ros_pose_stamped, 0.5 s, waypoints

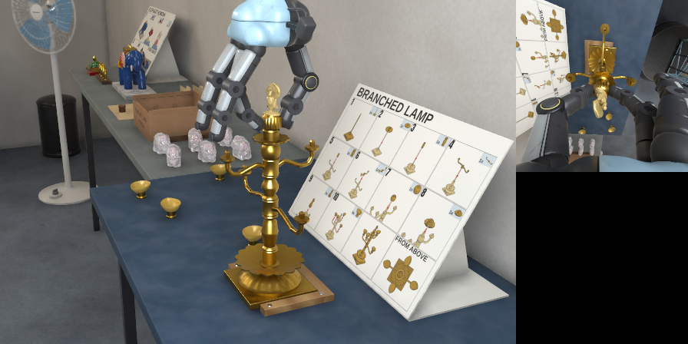R 660 -14 288, 0 0 -100, -100 -3 0, 22, tips 0 -25 176, 30 95 176, 0 20 177, -30 94 177. Base. Camera 293 -820 522, 37 86 -34, 92 -39 1
pose: {position: {x: 0.6604, y: -0.0142, z: 0.2881}, orientation: {x: -0.718, y: 0.696, z: -0.001, w: 0.002}}
gripper: {position: 0.0220}
thumb: {thumb_x: 0.0000, thumb_y: -0.0252, thumb_z: 0.1760}
index: {index_x: 0.0303, index_y: 0.0953, index_z: 0.1763}
middle: {middle_x: 0.0000, middle_y: 0.0202, middle_z: 0.1774}
ring: {ring_x: -0.0303, ring_y: 0.0943, ring_z: 0.1765}
base: {forward: 0.0000, left: 0.0000, turn_left: 0.000}

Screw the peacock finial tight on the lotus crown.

pose: {position: {x: 0.6597, y: -0.0154, z: 0.2887}, orientation: {x: -0.818, y: 0.575, z: -0.002, w: -0.001}}
gripper: {position: 0.0248}
thumb: {thumb_x: 0.0000, thumb_y: -0.0264, thumb_z: 0.1760}
index: {index_x: 0.0303, index_y: 0.0949, index_z: 0.1764}
middle: {middle_x: 0.0000, middle_y: 0.0212, middle_z: 0.1775}
ring: {ring_x: -0.0303, ring_y: 0.0948, ring_z: 0.1762}
